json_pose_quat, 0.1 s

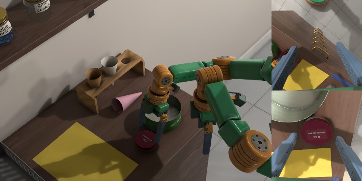R 471 -233 64, 22 16 -96, -56 83 1, 80. L 326 -44 265, 0 0 -100, 0 100 0, 80. Camera 493 702 1256, 1 -69 -73, -100 4 -5
{"right": {"position": [0.471, -0.233, 0.064], "rotation": [0.129, -0.289, 0.948, 0.045], "gripper": 0.080}, "left": {"position": [0.326, -0.044, 0.265], "rotation": [0.001, 0.000, -1.000, -0.001], "gripper": 0.080}}

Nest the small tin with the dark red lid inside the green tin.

{"right": {"position": [0.472, -0.233, 0.052]}, "left": {"rotation": [0.001, 0.000, -1.000, 0.000]}}
